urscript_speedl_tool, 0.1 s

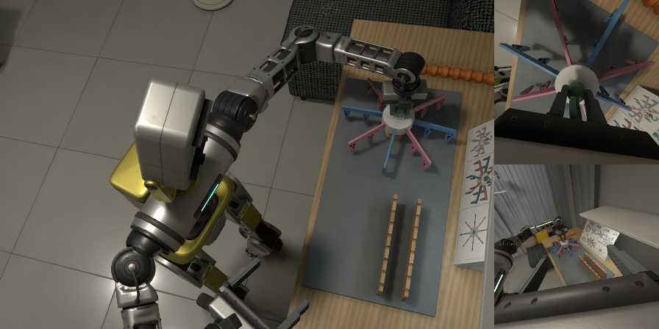R -90 930 179, 67 29 68, 73 -10 -67, 110. L 235 1299 736, 0 100 0, 100 0 -7, 31. Base. Camera 1443, -14 90 41, 99 16 0

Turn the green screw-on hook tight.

speedl(in_tool([0.000, 0.000, 0.000, 0.00, 0.00, 0.00]), a=5) # right
rq_move(0) # right
speedl(in_tool([-0.003, -0.005, 0.001, -0.02, 0.02, 2.01]), a=5) # left
rq_move(207) # left
set_base([0.000, 0.000, 0.00])
